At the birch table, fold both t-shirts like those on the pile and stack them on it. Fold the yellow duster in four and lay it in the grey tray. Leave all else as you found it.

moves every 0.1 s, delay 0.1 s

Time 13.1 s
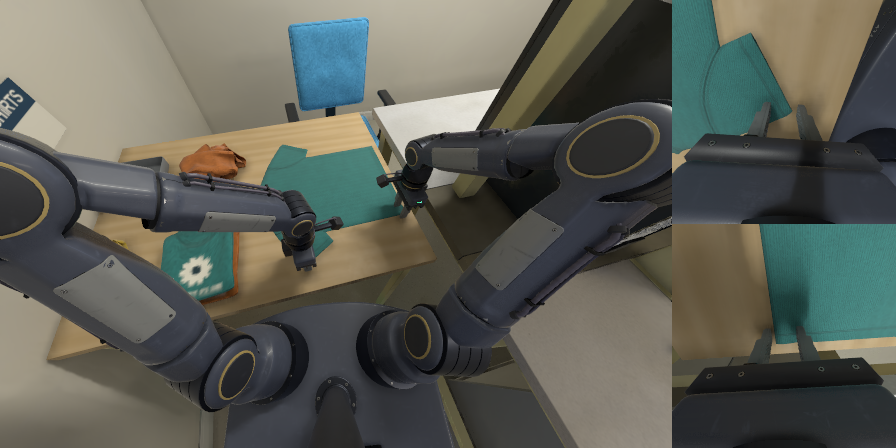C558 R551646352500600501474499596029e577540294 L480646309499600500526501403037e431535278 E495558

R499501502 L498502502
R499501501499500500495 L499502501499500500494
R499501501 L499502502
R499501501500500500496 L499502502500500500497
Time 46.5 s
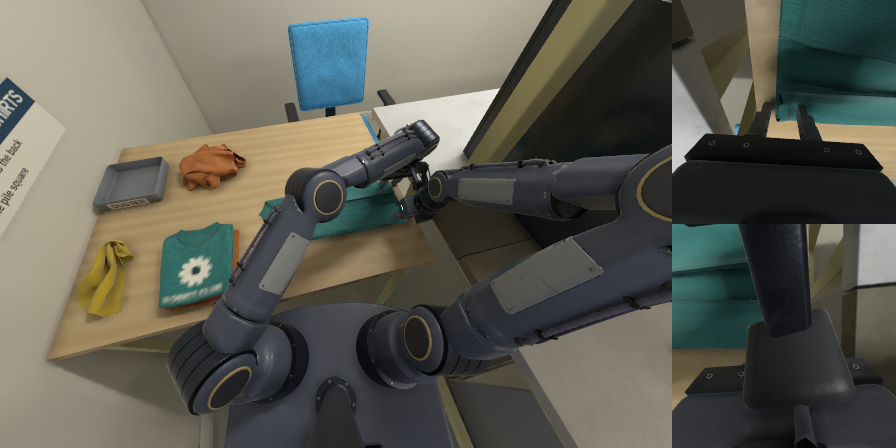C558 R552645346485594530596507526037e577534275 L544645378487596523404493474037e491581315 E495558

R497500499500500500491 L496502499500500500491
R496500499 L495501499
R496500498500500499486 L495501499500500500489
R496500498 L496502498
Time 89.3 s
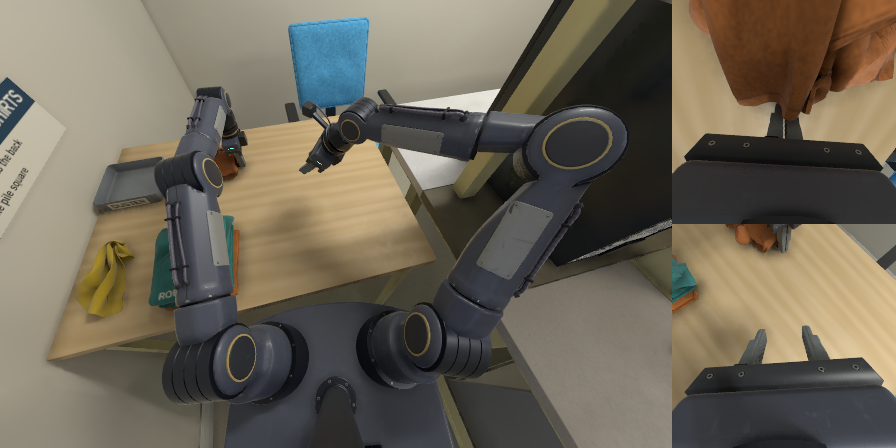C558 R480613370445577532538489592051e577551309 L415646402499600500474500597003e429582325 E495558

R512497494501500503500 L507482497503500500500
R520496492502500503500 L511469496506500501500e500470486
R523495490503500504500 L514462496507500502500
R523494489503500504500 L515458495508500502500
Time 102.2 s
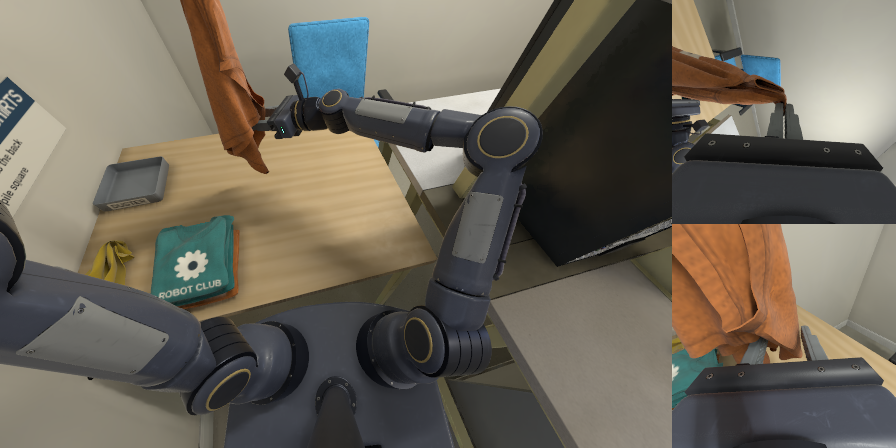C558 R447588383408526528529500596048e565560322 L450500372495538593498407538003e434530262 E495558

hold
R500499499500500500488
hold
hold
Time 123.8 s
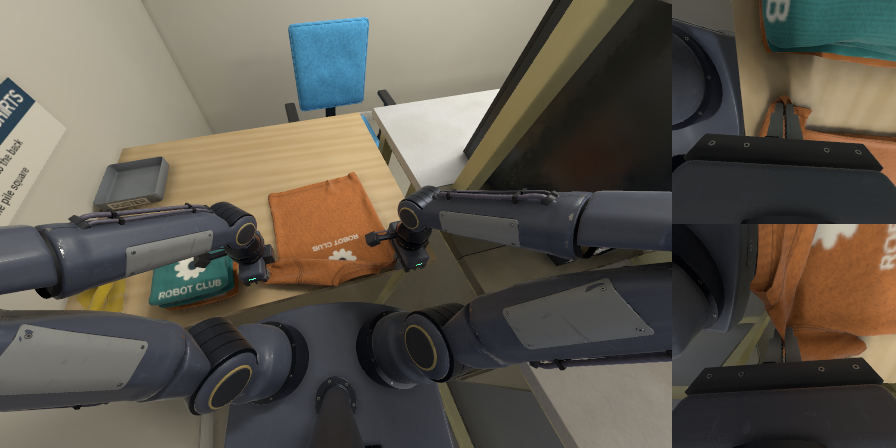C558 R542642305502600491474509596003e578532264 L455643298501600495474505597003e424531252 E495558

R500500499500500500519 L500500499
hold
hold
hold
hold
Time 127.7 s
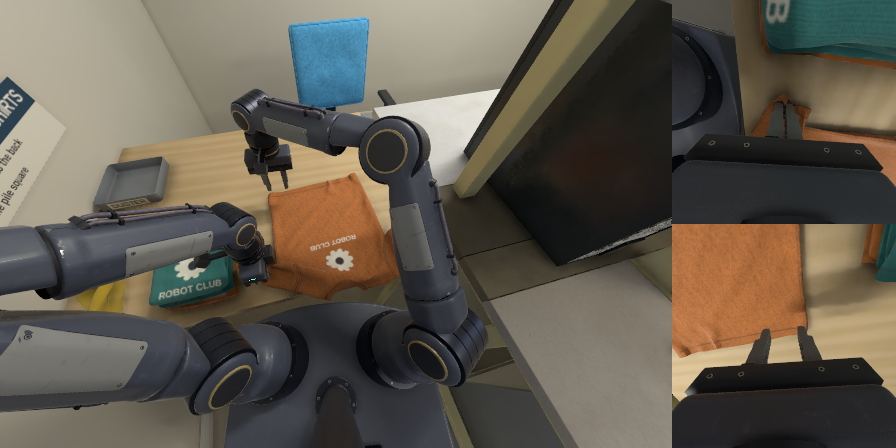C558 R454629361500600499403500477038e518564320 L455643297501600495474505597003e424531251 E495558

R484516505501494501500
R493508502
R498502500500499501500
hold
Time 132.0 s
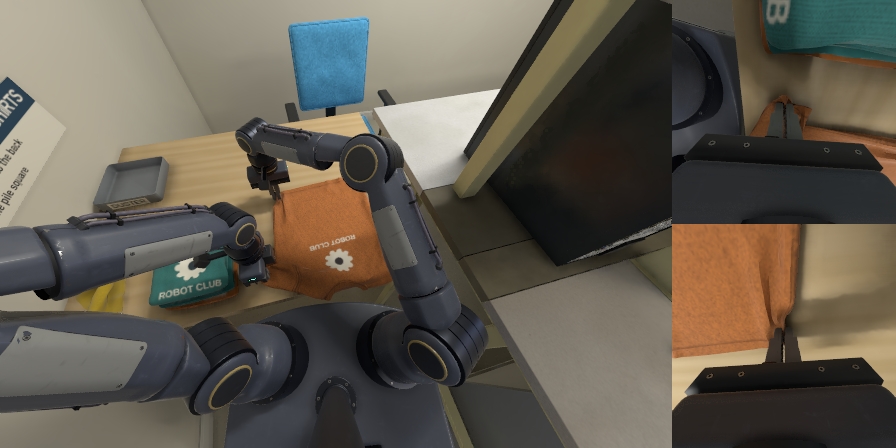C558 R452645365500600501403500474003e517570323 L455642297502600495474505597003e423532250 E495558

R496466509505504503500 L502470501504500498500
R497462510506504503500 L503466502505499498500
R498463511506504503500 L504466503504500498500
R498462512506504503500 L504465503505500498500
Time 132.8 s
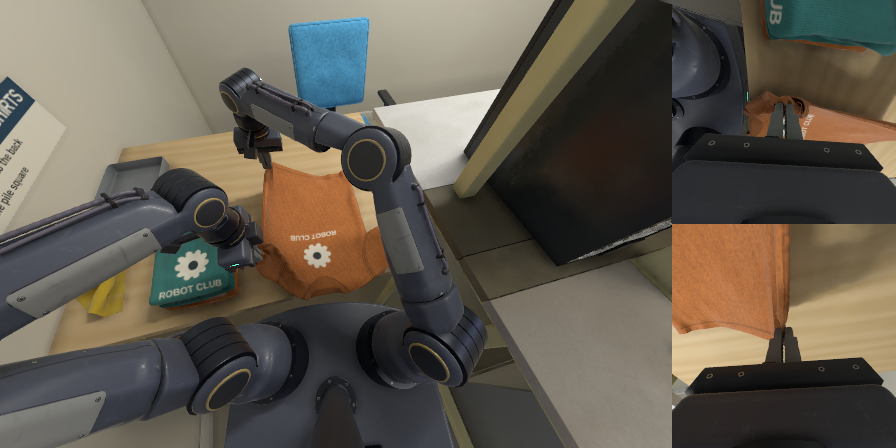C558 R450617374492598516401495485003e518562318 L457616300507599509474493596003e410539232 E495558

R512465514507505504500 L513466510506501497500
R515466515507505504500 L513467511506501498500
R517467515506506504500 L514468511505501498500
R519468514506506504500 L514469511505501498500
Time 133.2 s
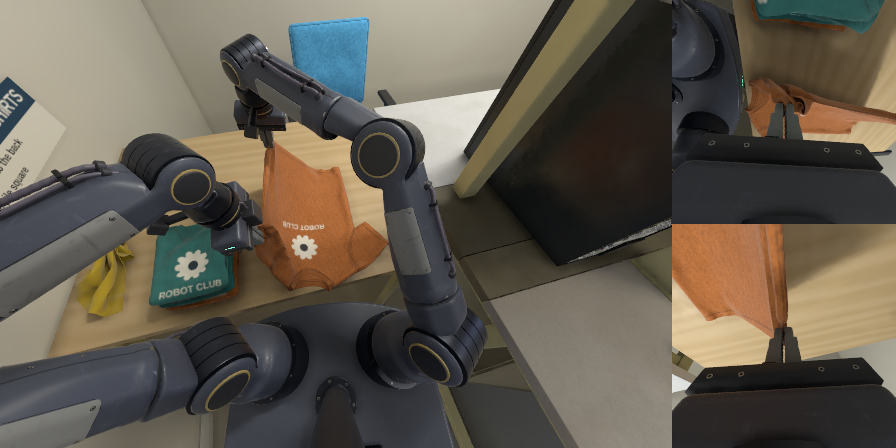C558 R455603380489596526401491492003e522557316 L461602304511598517476486596003e409540231 E495558

R520469514506505504500 L513469512505501498500
R520469513506505504500 L512469512506502498500
R521469514506505504500 L510469512505502497500
R521469513507505503500 L508469512505501497500
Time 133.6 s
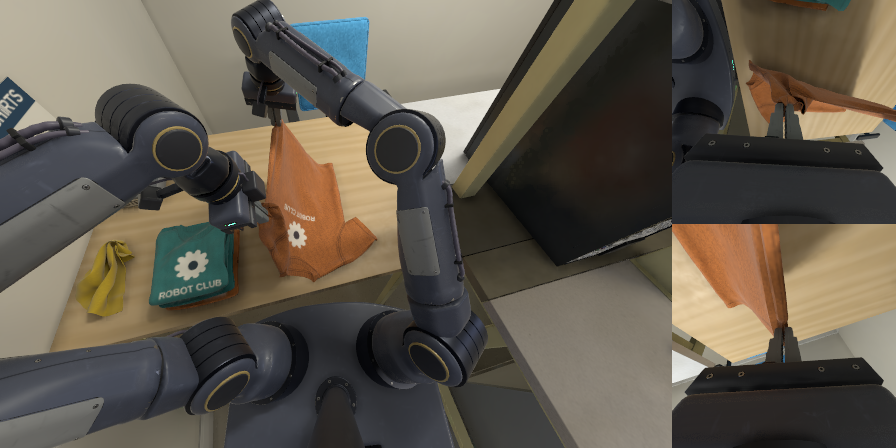C558 R462590386486593534401485498003e527553314 L466589310514596524477480595003e411538234 E495558

R521469513507506504500 L507469512506501498500
R521468512506507505500 L504468512508501499500
R521469512506508507500 L502468512509502499500
R521469512506509508500 L500468512509502499500
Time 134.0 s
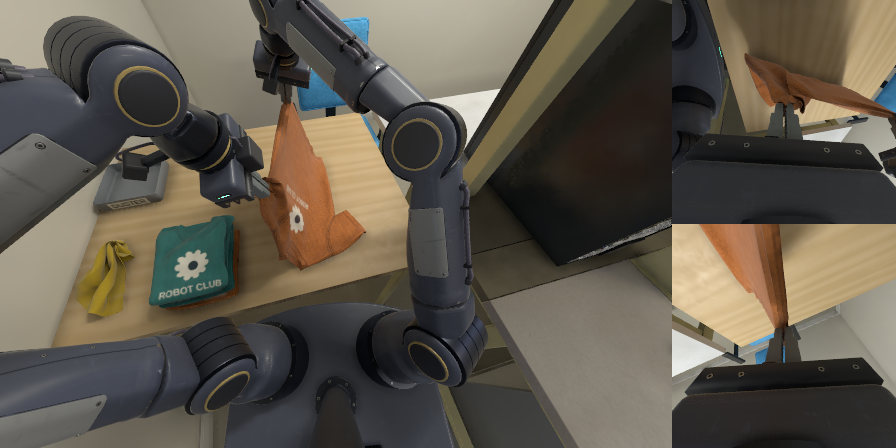C558 R470578392484588544402479505003e531549312 L469576315518593531478473594003e412537235 E495558

R522469513506510508500 L500468512510502499500
R522470512505510508500 L500469513510501499500
R523469512505510509500 L499468514510501500500
R524470512506510509500 L498469515510502500500
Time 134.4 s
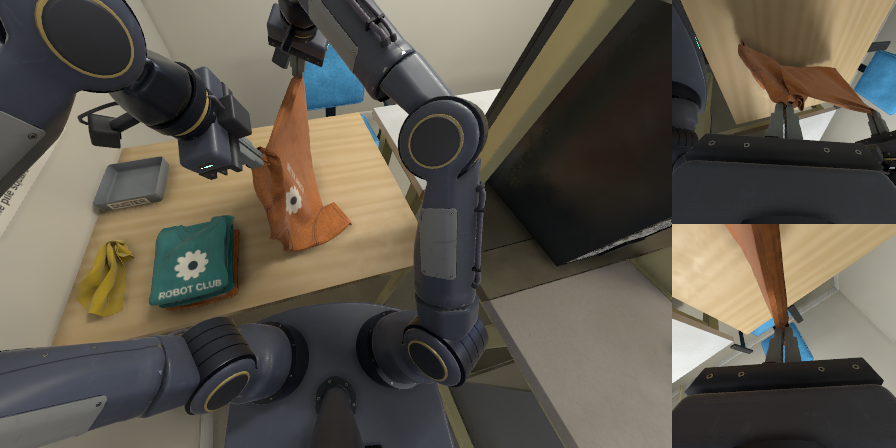C558 R479565397480583553407468516003e536547310 L468563320520588543480461590003e412537236 E495558

R525471513506510509500 L498469516510502500500
R525471512505510508500 L497469516510501499500
R525471511505510509500 L497469517510501499500
R525471510506510509500 L497470518511502499500
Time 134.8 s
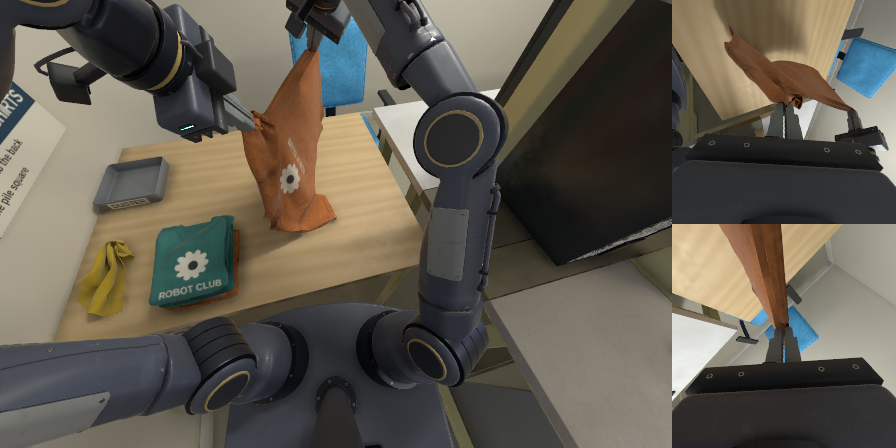C558 R489553403478576562414455526003e540545309 L467551327522581554482449584003e414536238 E495558

R527471510506511509500 L497469520512502500500
R528472510506512509500 L496470522512502500500
R528473509506512510500 L496470524511502499500
R529472506505511512500 L496471526511501499500
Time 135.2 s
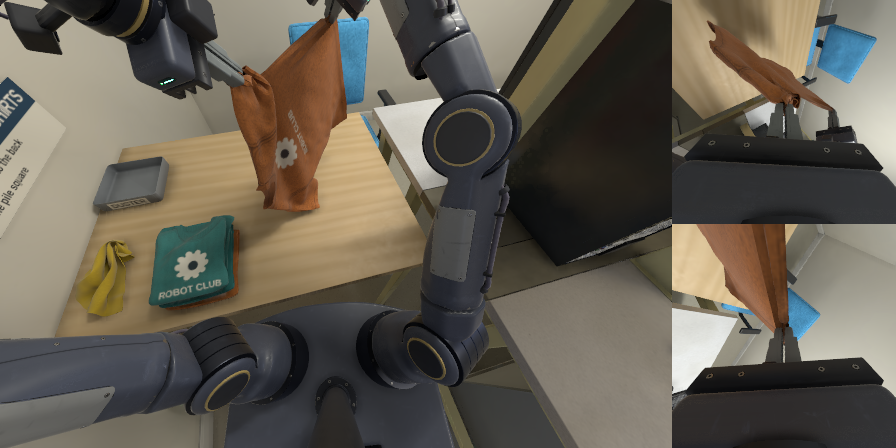C558 R499542407479568570426442534003e543544308 L465538336524572565484437576003e416535240 E495558

R528474502504509513500 L496472526510501500500
R529476498503509514500 L495473528509501500500
R528477495502509514500 L495475530509501500500
R528479492502509514500 L495477531509501500500
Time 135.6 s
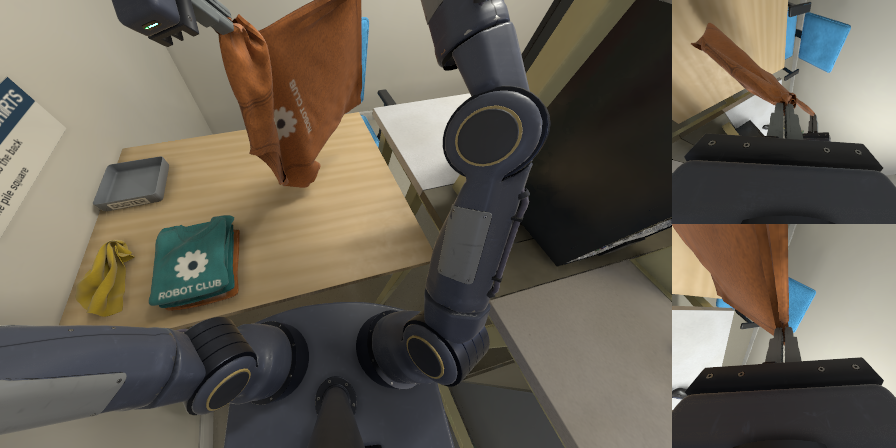C558 R511531409478560577443428540003e549542305 L463527347526562574485427567003e420533245 E495558

R526480490502508513500 L495478531509501500500
R527481487502508513500 L494479531508501500500
R527482485502508513500 L494480533508501500500
R527484484502508512500 L494481534508501500500e517498522
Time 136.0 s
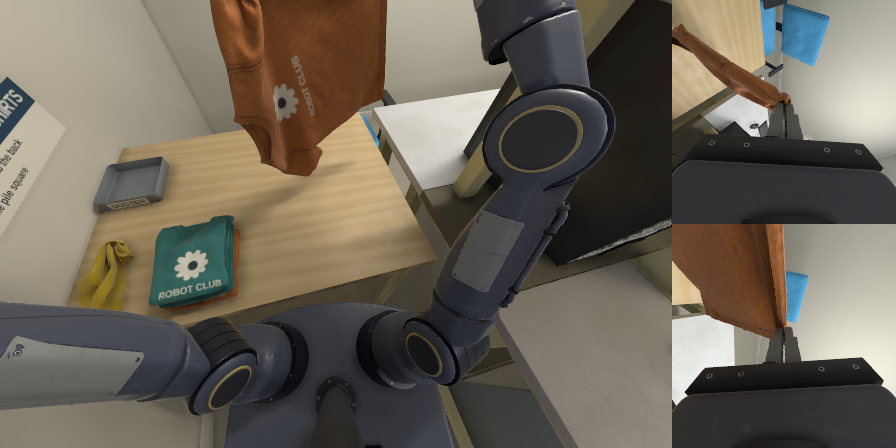C558 R522523405477553581463418543003e557538298 L461518361527554580486420558003e425531253 E495558

R525485484501507511500 L494482532508501500500
R520488487501505509500 L496485525507501500500
R514492491501504507500 L495491518505500500500
R507496494 L497494508
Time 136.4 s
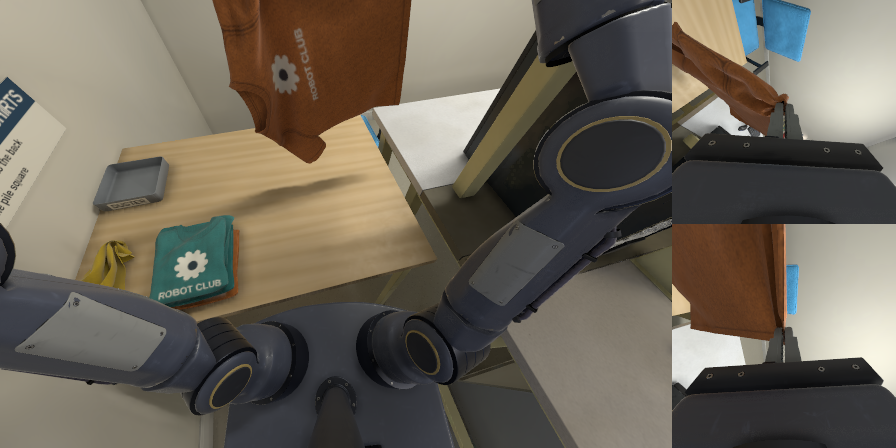C558 R532517400477548585481412544003e565535290 L459511374529546584487415551003e431531262 E495558

L499498502
hold
hold
hold
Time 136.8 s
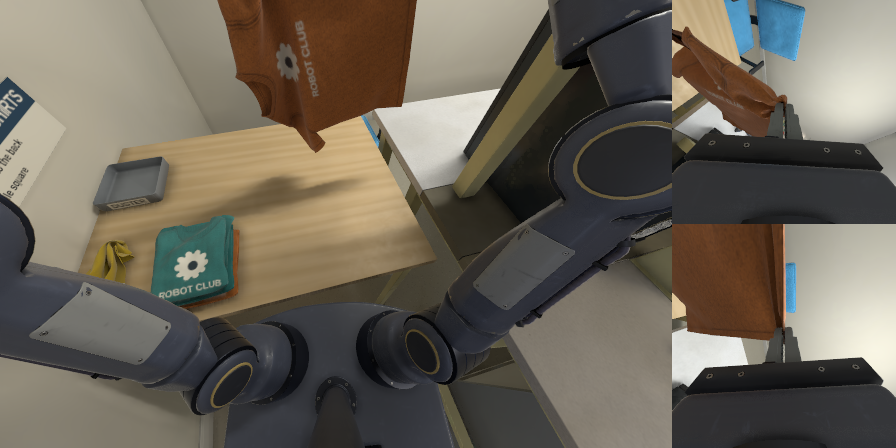C558 R534516398477547585485412544003e567535288 L458510377529544585487414549003e432531264 E495558

hold
hold
hold
hold
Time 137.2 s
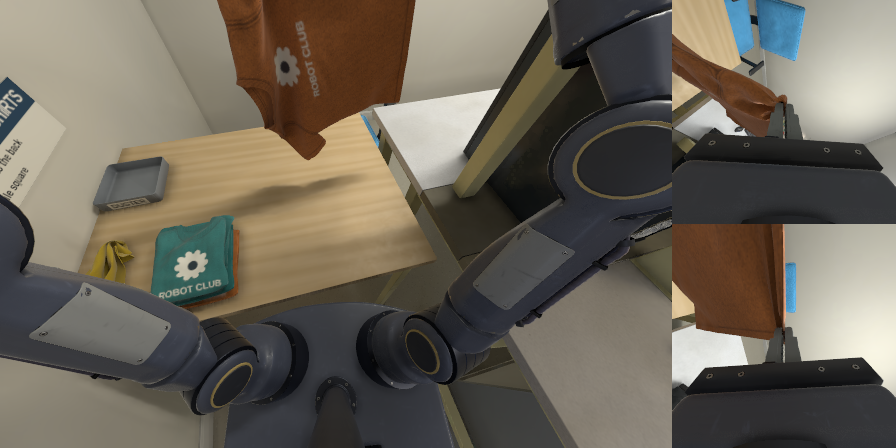C558 R534516398477547585484412544003e566535288 L458510377529544585487414549003e432531264 E495558

hold
hold
hold
hold
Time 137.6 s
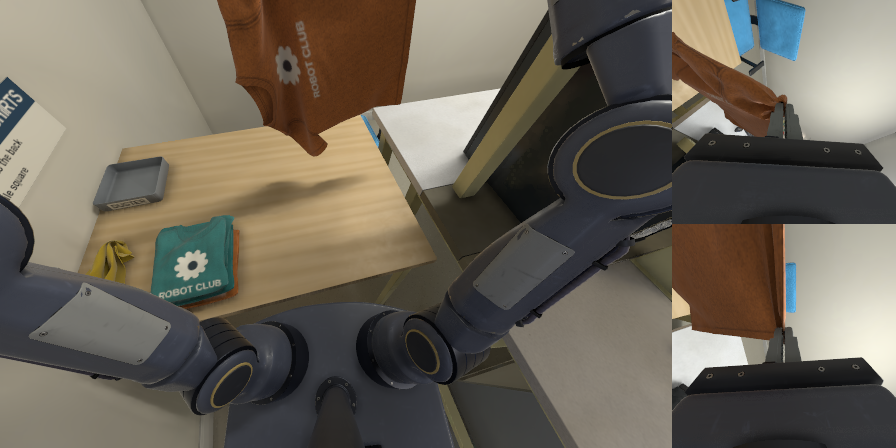C558 R534516398477547585484412544003e566535288 L458510377529544585487414549003e432531264 E495558

hold
hold
hold
hold
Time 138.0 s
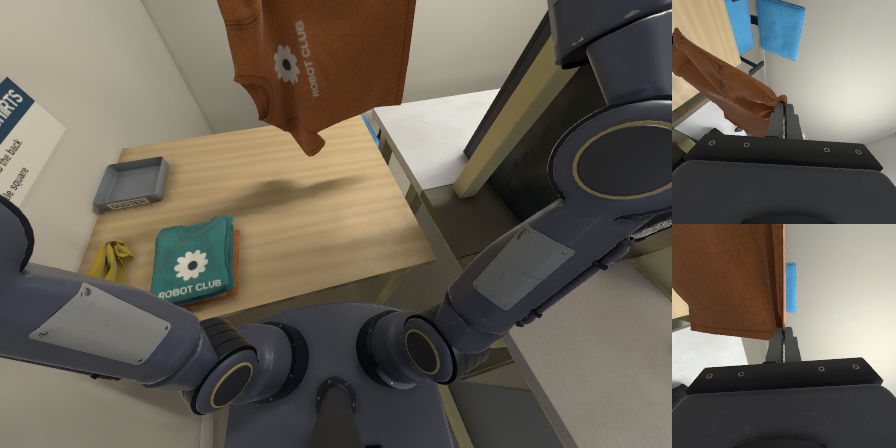C558 R534516398477547585484412544003e566535288 L458510377529544585487414549003e432531264 E495558

hold
hold
hold
hold
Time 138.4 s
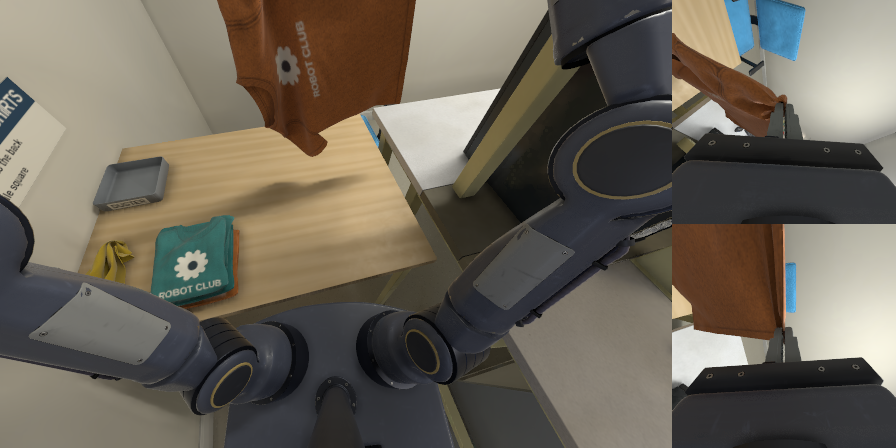C558 R534516398477547585484412544003e566535288 L458510377529544585487414549003e432531264 E495558

hold
hold
hold
hold
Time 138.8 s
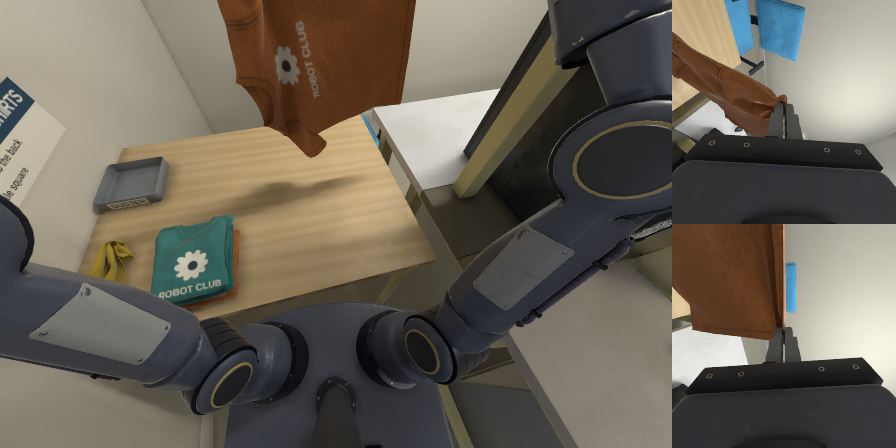C558 R534516398477547585484412544003e566535288 L458510377529544585487414549003e432531264 E495558

hold
hold
hold
hold
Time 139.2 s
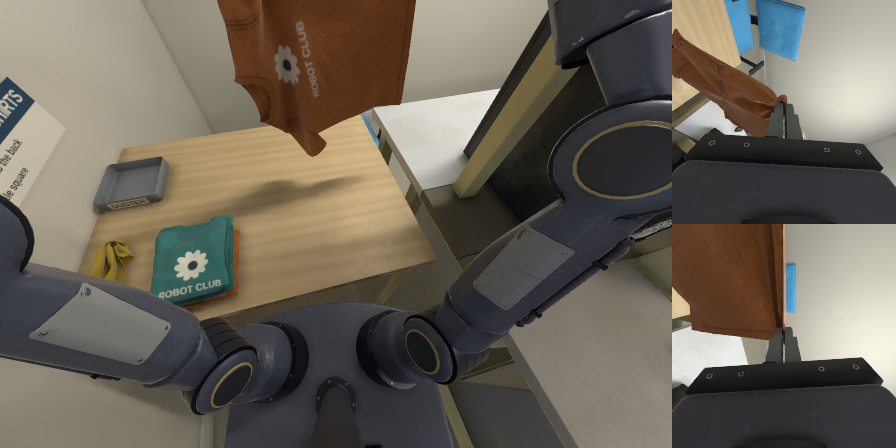C558 R534516398477547585484412544003e566535288 L458510377529544585487414549003e432531264 E495558

hold
hold
hold
hold
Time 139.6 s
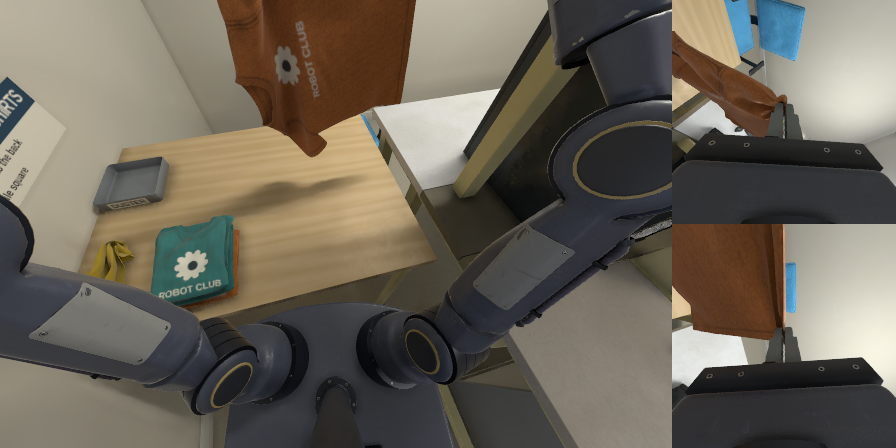C558 R534516398477547585484412544003e566535288 L458510377529544585487414549003e432531264 E495558

hold
hold
R500504500 L499499500501500500500
R501509502499500500500 L498499501
R502514504498501500500 L497499502502500501500
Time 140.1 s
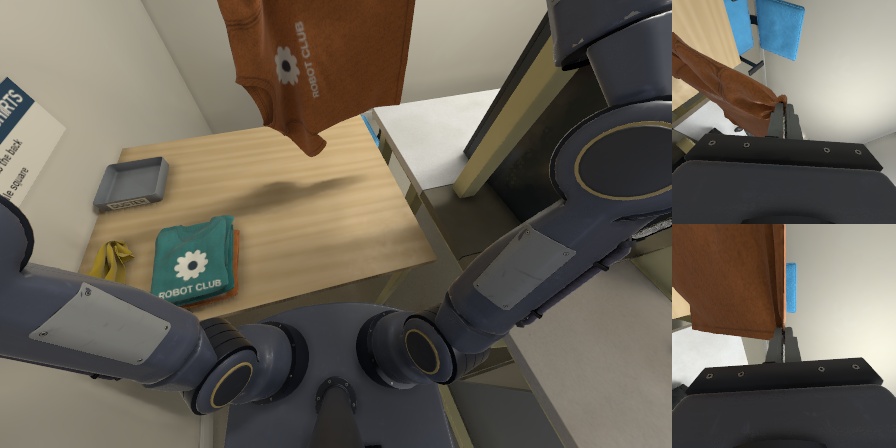C558 R534518399477547585484412545003e567535288 L458510377529543585487413548003e432531264 E495558

R502518505498501499500 L496499503503500501500
R502520505498500499500 L496499504503500501500
R502520505498500499500 L496499504503499501500
R502520505497500500500 L497498504
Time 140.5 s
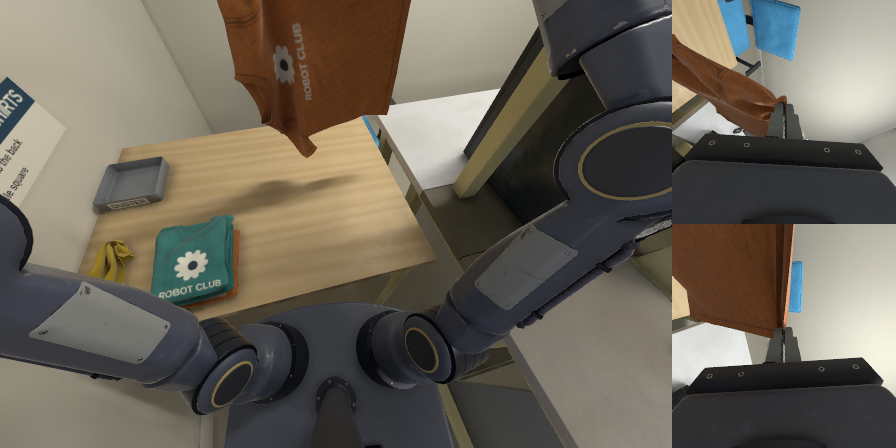C558 R534525401477550584484413547003e568535287 L457510379529541587488412546003e431531264 E495558

R502519505 L496498503502500501500
R502516504498500499500 L496499503502500501500
R502511502
R501506501 L498499500
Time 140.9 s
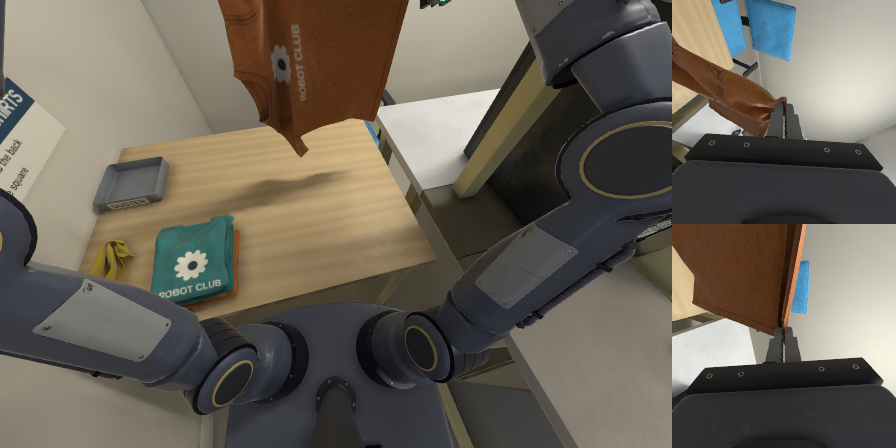C558 R535533403477553582483415550003e569535288 L456510381528539588489411543003e431531265 E495558

R501502500500501500500 L498498499501499500500
hold
hold
hold
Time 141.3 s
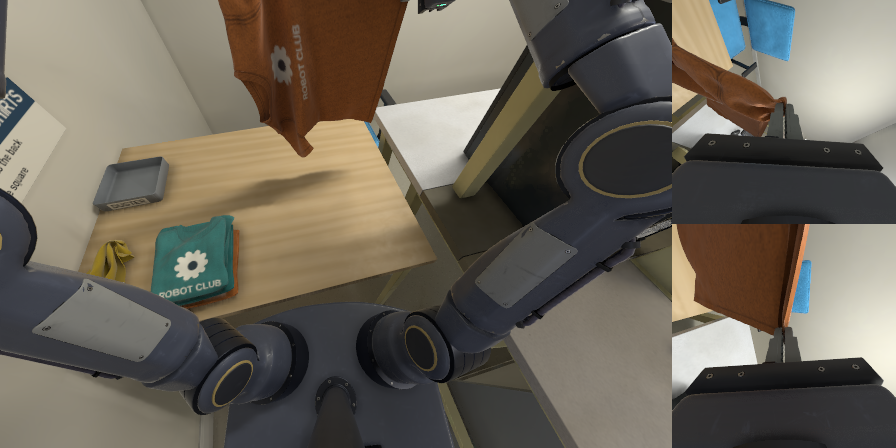C558 R534534404478553582483415550003e569535288 L456510381528538588489410543003e431531265 E495558

hold
hold
hold
hold
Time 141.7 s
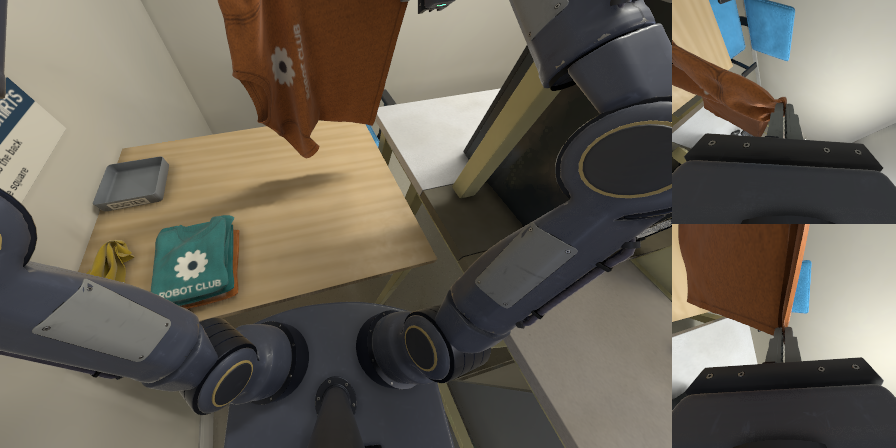C558 R534534404478553582483415550003e569535288 L456510381528538588489410543003e431531265 E495558

hold
hold
hold
hold
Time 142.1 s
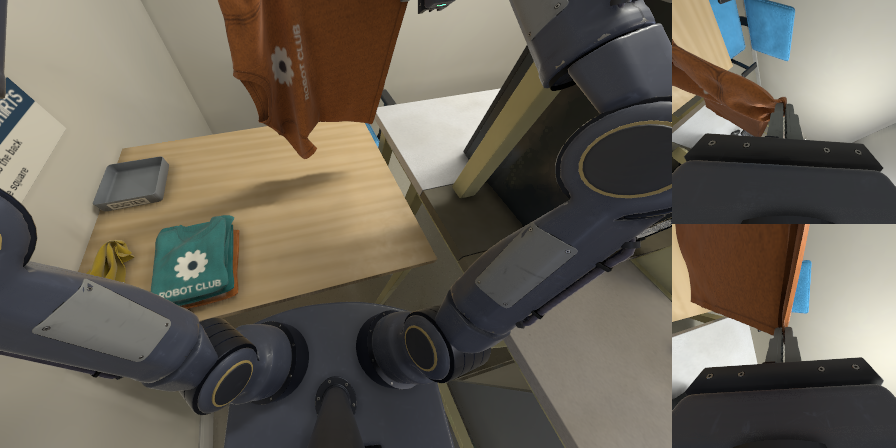C558 R534534404478553582483415550003e569535288 L456510381528538588489410543003e431531265 E495558

hold
hold
hold
hold
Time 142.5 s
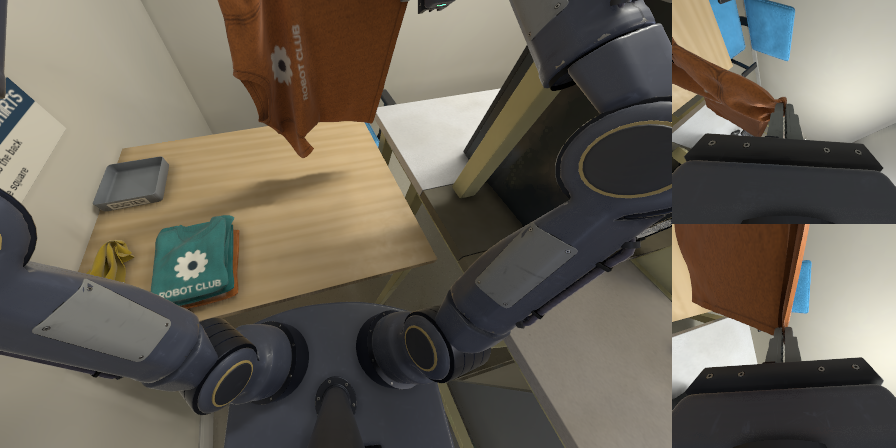C558 R534534404478553582483415550003e569535288 L456510381528538588489410543003e431531265 E495558

hold
hold
hold
hold
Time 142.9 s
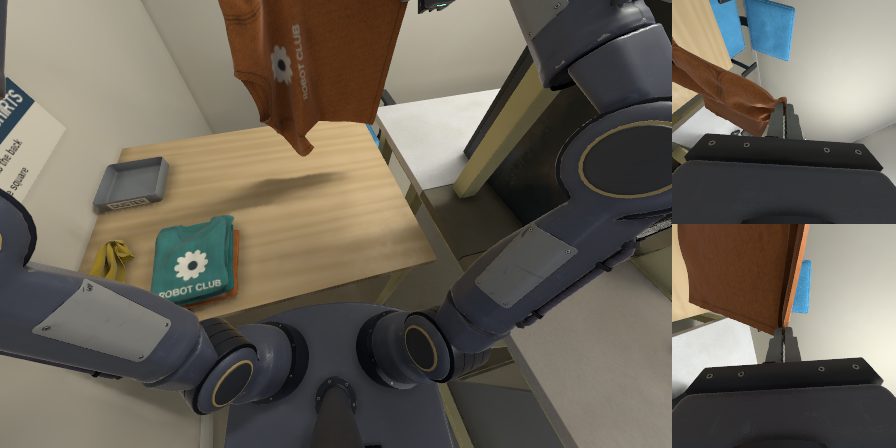C558 R534534404478553582483415550003e569535288 L456510381528538588489410543003e431531265 E495558

hold
hold
hold
hold
hold
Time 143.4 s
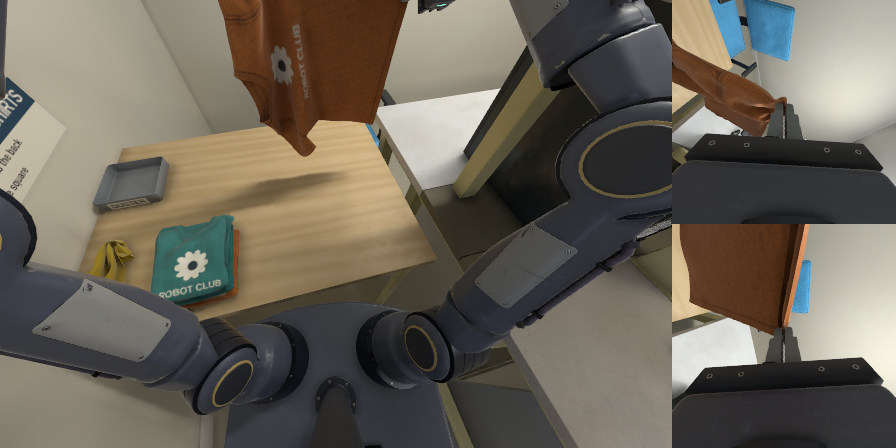C558 R534534404478553582483415550003e569535288 L456510381528538588489410543003e431531265 E495558

hold
hold
hold
hold
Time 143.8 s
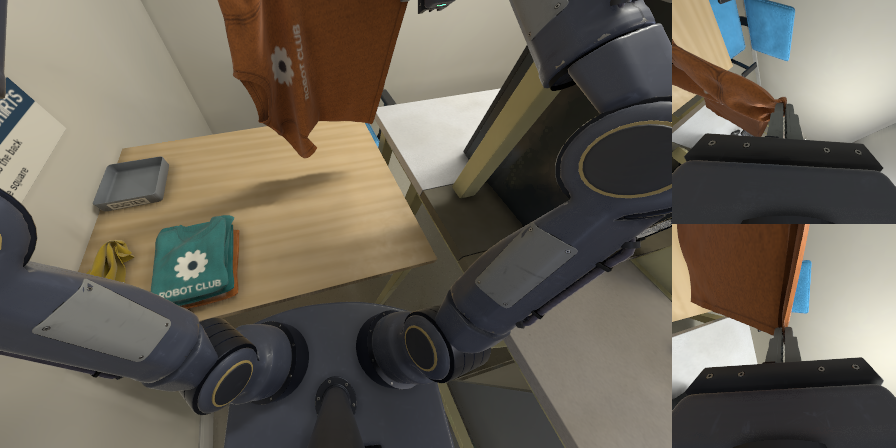C558 R534534404478553582483415550003e569535288 L456510381528538588489410543003e431531265 E495558

hold
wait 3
R499494500501501500500 L496501500
R496490502503501500500 L494504502501500500500
R492486504504500501500 L491507505502500501500
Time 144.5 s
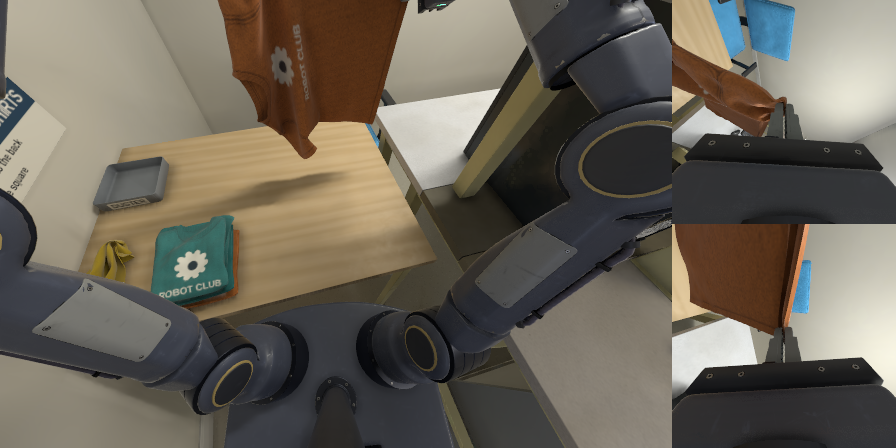C558 R534533404478552582483415550003e569535288 L455510382528538588489410543003e431531265 E495558

R490483505505500501500 L489508506503499501500
R489480506506500502500 L488510507
R488480506506501502500 L488510507502500501500
R488480506506501502500 L489510507502500501500
